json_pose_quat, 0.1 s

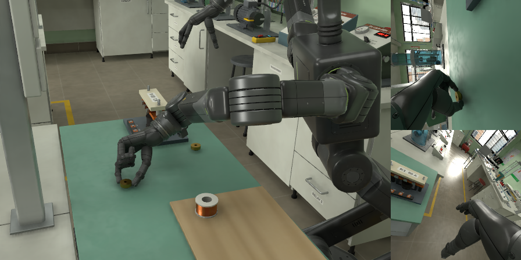R 414 -286 219, 0 0 -100, 100 0 0, 96, tips 15 -12 123, 21 106 124, 4 106 125, -13 107 122, -28 104 102. L 591 270 15, 18 68 -71, -97 26 0, 14, tips 15 -27 124, 15 -67 126, 6 -45 63, -10 -43 56, -22 -42 51. Base. Camera 436 1139 556, -1 -91 -42, -100 0 2
{"right": {"position": [0.414, -0.286, 0.219], "rotation": [0.001, -0.707, -0.707, 0.000], "gripper": 0.096, "thumb": [0.015, -0.012, 0.123], "index": [0.021, 0.106, 0.124], "middle": [0.004, 0.106, 0.125], "ring": [-0.013, 0.107, 0.122], "little": [-0.028, 0.104, 0.102]}, "left": {"position": [0.591, 0.270, 0.015], "rotation": [0.302, -0.562, 0.734, 0.232], "gripper": 0.014, "thumb": [0.015, -0.027, 0.124], "index": [0.015, -0.067, 0.126], "middle": [0.006, -0.045, 0.063], "ring": [-0.010, -0.043, 0.056], "little": [-0.022, -0.042, 0.051]}, "base": [0.000, 0.000, 0.000]}

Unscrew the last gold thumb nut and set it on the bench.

{"left": {"position": [0.591, 0.269, 0.016], "gripper": 0.017, "thumb": [0.015, -0.025, 0.124], "index": [0.015, -0.068, 0.125], "ring": [-0.011, -0.042, 0.056]}}
